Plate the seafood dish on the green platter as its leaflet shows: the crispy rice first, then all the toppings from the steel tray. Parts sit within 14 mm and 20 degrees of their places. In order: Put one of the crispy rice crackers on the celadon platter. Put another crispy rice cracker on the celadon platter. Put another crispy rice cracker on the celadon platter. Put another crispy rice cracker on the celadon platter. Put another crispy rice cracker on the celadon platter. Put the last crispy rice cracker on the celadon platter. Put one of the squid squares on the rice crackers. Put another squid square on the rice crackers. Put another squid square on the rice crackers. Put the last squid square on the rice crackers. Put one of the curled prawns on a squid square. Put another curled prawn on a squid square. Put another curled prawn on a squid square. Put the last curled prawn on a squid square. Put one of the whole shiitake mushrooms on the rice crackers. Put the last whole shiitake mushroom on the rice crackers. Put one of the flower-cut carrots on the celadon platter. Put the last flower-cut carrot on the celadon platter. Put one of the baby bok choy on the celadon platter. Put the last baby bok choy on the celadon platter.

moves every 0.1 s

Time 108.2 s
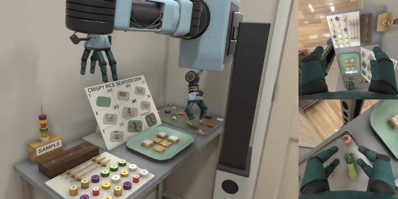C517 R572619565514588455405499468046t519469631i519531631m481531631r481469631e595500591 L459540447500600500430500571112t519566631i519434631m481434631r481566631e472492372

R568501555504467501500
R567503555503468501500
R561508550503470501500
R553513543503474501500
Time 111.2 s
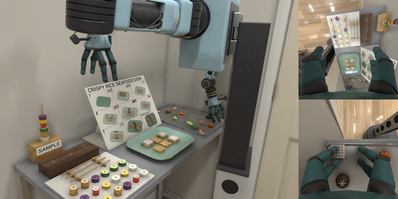C517 R608631590533591474438500421046t519469631i519531631m481531630r481470631e598506589 L459540447500600500430500571112t519566631i519434631m481434631r481566631e472492372

R501489499501499500500m500500501r500498501
R501484499
R500482497500496500500
R500483495499484499500r500499500
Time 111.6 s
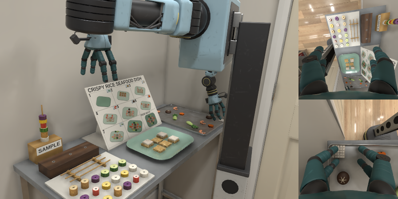C517 R608627590533591475439501421046t519469631i519531631m481531631r481468632e596501591 L459540447500600500430500571112t519566631i519434631m481434631r481566631e472492372

R500485493498469497500r500501500
R504490493498454495500
R508495496498445494500
R513498502500440493500
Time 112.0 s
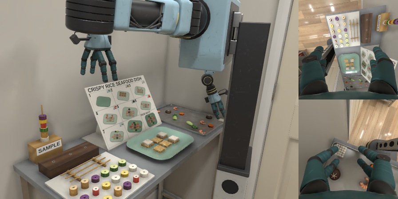C517 R609623588545589491481500402046t519469631i519531631m481531631r481469632e595498591 L459540447500600500430500571112t519566631i519434631m481434631r481566631e472492372

R515500507501439493500
R515501511503438494500
R514503511503440494500
R510507509504449495500
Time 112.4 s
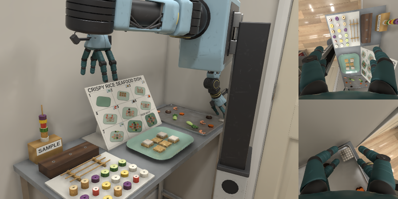C517 R614623593545585527551500414046t519469631i519531631m481531631r481469632e597501590 L459540447500600500430500571112t519566631i519434631m481434631r481566631e472492372

R508510505503461496500
R505509503503476498500
hold
hold
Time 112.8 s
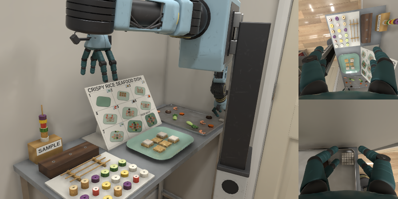C517 R616625595536583543577500436046t519469631i519531631m481531631r481469632e600506588 L459540447500600500430500571112t519566631i519434631m481434631r481566631e472492372

hold
hold
R500500501
R500500503499499500500
R500504503
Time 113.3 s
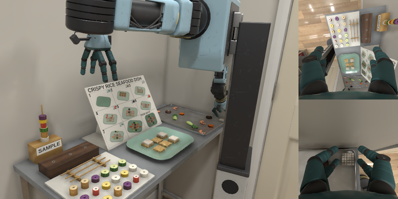C517 R616626595535583544578500437046t519469631i519531631m481531631r481469632e600506588 L459540447500600500430500571112t519566631i519434631m481434631r481566631e472492372

R501508501
R501512500
R501512499t500505500i500495500m500495500r500506500
R501510499
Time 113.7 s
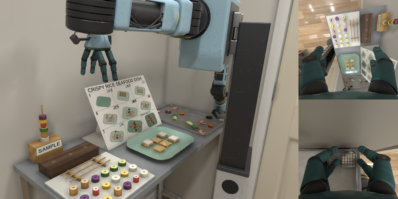C517 R616629596535583544578500438044t519470631i519531631m481530631r481470632e601509587 L459540447500600500430500571112t519566631i519434631m481434631r481566631e472492372

R500507498t500505500i500495500m500494500
R500504499t500501499m500496499r500503499
Rt500504499i500493499m500491498r500508498
R500502500i500494498m500490498r500509498
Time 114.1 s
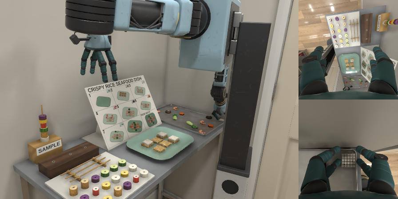C517 R616630596535583544578500438035t519474631i519526631m481529632r481473631e602510586 L459540447500600500430500571112t519566631i519434631m481434631r481566631e472492372

R500500500t500505499i500493498m500489498r500510498
R500495500
R500490499t500498501i500504502m500495500r500500501
R500484499i500505502m500494500
